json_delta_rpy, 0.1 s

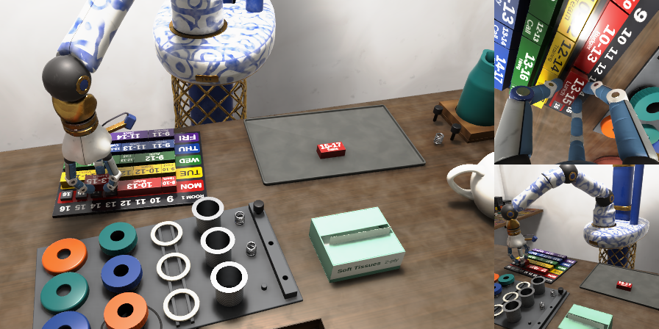R 604 -143 53, -7 -1 -100, 98 18 -7, 30, tips 0 -32 147, 16 9 148, -16 10 147. Base. Camera 1272 171 706, -75 -2 -66, -4 100 1

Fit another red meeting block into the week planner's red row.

{"arm": {"position": {"x": -0.6, "y": -0.6, "z": -3.5}, "grip": 0.11}}
